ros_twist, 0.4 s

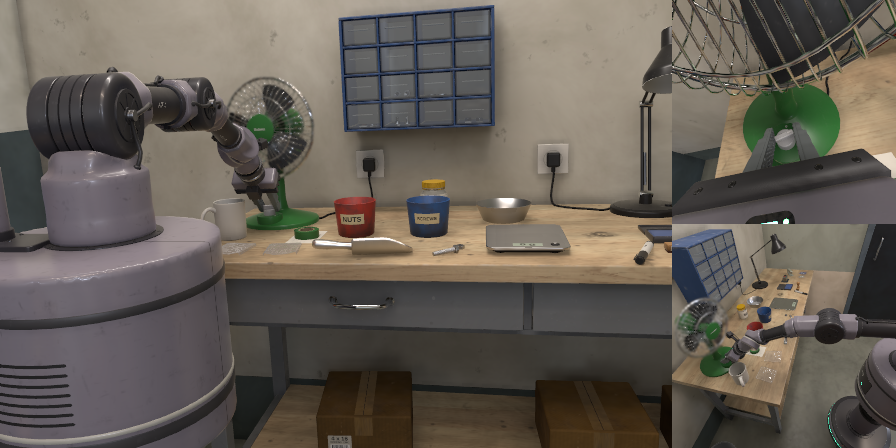R 865 50 214, 73 1 -68, 2 -100 0, 31. Camera -739 -514 520, 95 23 -21, 22 -97 -6

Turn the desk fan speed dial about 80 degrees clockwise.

twist: {linear: {x: 0.001, y: 0.001, z: 0.000}, angular: {x: 0.00, y: 0.01, z: -0.45}}
gripper: {position: 0.000}
